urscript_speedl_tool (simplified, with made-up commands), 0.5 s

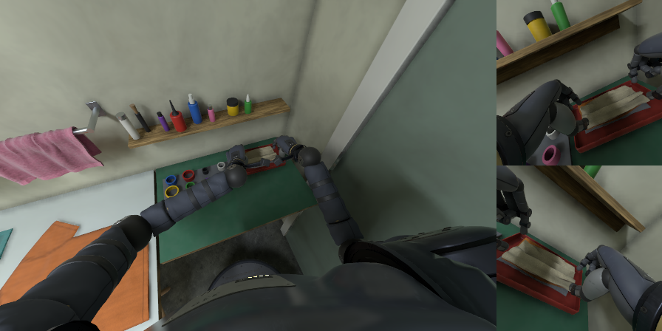R 127 573 501, -17 93 32, -27 -36 89, 18, tips 15 23 124, 15 70 125, 6 43 74, -10 40 66, -21 39 60. L -15 568 458, 20 88 42, 27 36 -89, 18, tips 15 -23 124, 15 -70 125, 7 -43 74, -10 -40 66, -22 -39 60. Base. Camera 652, 0 81 59, 100 0 0

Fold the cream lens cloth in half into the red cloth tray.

right: speedl(in_tool([0.000, -0.003, 0.000, -0.01, 0.00, 0.00]), a=5)
right: rq_move(216)
right: set_thumb([0.000, 0.007, 0.000])
right: set_index([0.000, -0.008, 0.001])
right: set_middle([0.000, 0.000, 0.000])
right: set_ring([0.000, 0.000, 0.000])
right: set_little([0.000, 0.000, 0.000])
left: speedl(in_tool([0.000, 0.001, 0.002, 0.01, 0.00, 0.00]), a=5)
left: rq_move(215)
left: set_thumb([0.000, -0.006, 0.000])
left: set_index([0.000, 0.007, 0.000])
left: set_middle([0.000, 0.000, 0.000])
left: set_ring([0.000, 0.000, 0.000])
left: set_little([0.000, 0.000, 0.000])
set_base([0.000, 0.000, 0.000])
